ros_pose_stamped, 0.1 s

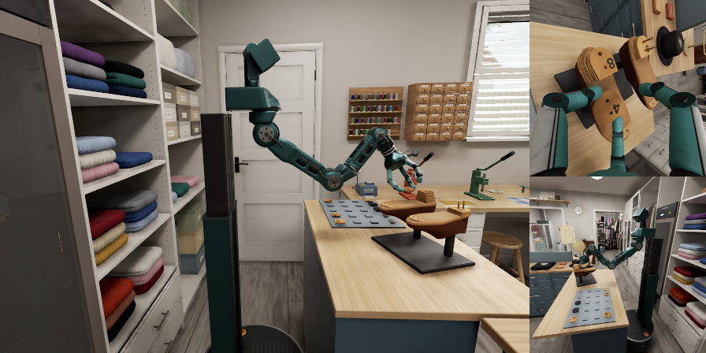R 657 -47 1160, 30 -60 -74, -61 -72 33, 63, tips 0 -35 152, 38 22 152, -34 20 153. Base. Camera 114 -1125 1433, -4 98 -21, 100 3 -2
pose: {position: {x: 0.6574, y: -0.0474, z: 1.1600}, orientation: {x: 0.894, y: -0.269, z: 0.246, w: 0.261}}
gripper: {position: 0.0628}
thumb: {thumb_x: 0.0000, thumb_y: -0.0354, thumb_z: 0.1518}
index: {index_x: 0.0381, index_y: 0.0220, index_z: 0.1522}
middle: {middle_x: -0.0344, middle_y: 0.0198, middle_z: 0.1532}
base: {forward: 0.0000, left: 0.0000, turn_left: 0.000}

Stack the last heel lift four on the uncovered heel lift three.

pose: {position: {x: 0.6751, y: -0.0942, z: 1.1718}, orientation: {x: 0.899, y: -0.250, z: 0.252, w: 0.256}}
gripper: {position: 0.0481}
thumb: {thumb_x: 0.0000, thumb_y: -0.0298, thumb_z: 0.1506}
index: {index_x: 0.0380, index_y: 0.0221, index_z: 0.1523}
middle: {middle_x: -0.0267, middle_y: 0.0154, middle_z: 0.1515}
